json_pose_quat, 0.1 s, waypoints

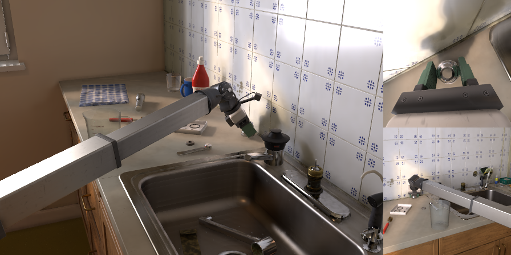R 655 1102 31, 58 19 -79, 31 -95 0, 47. Camera 813 -348 603, -24 90 -36, 97 25 0
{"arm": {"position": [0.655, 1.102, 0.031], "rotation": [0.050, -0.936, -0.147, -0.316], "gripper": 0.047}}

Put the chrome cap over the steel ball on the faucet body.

{"arm": {"position": [0.661, 1.083, 0.085], "rotation": [0.049, -0.937, -0.148, -0.312], "gripper": 0.039}}
